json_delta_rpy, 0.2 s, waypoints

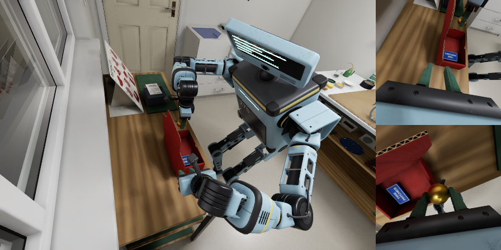R 480 -65 118, -1 -1 -100, -25 -97 2, 50. L 583 234 182, -3 -71 -70, -100 4 0, 30. Base. Camera 775 488 734, -37 -61 -71, -92 37 16

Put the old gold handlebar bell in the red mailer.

{"right": {"position": {"x": -2.8, "y": 83.6, "z": -26.5}, "rotation": {"roll": 0.3, "pitch": -0.1, "yaw": 11.0}, "grip": 0.38}, "left": {"position": {"x": 0.2, "y": 0.3, "z": 0.1}, "rotation": {"roll": 0.6, "pitch": -0.6, "yaw": 0.2}}, "base": {"forward": 0.0, "left": 0.1, "turn_left": 0.0}}
